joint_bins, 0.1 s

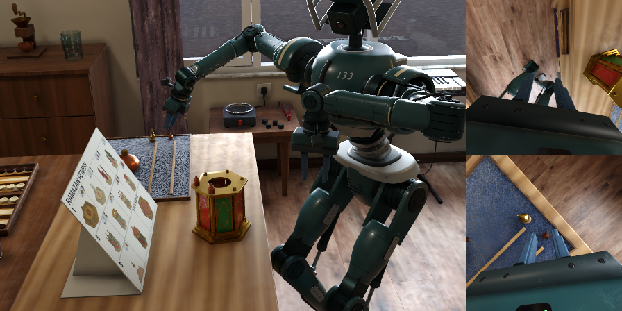R joints 67 104 -86 102 -114 61 -109, 323 -639 73, 19 -37 -91, -88 -47 1, 30. L joints 112 55 -101 129 -75 88 -71, 338 192 197, 0 0 -100, 60 -80 0, 40. Torso joints 345. Base. Camera 1232 1194 880, -49 -76 -42, -83 56 -3

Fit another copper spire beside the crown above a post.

128 128 128 128 128 127 128 70 128 128 128 128 128 128 128 93 128 128 128 128
